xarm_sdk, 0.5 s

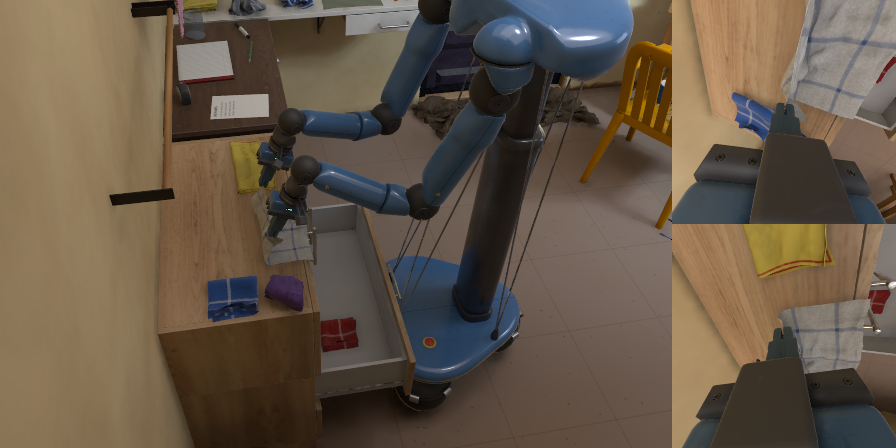R 602 -83 903, 41 0 -91, -91 -1 -41, 2. L 596 137 914, 42 -1 -91, -91 0 -42, 1. Base. Camera 643 1333 2124, -13 -70 -71, -98 17 1
right.set_servo_cartesian([602.3, -83.3, 903.4, -155.9, 0.0, -89.6])
right.set_gripper_position(17)
left.set_servo_cartesian([596.1, 136.9, 913.5, -155.3, -0.5, -90.0])
left.set_gripper_position(13)
base.move(0.0, 0.0, 0.0)

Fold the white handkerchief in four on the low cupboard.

right.set_servo_cartesian([565.7, -83.6, 881.1, -147.6, 0.0, -89.6])
right.set_gripper_position(43)
left.set_servo_cartesian([556.8, 136.7, 889.9, -147.0, -0.4, -90.1])
left.set_gripper_position(18)
base.move(0.1, -0.1, 0.0)
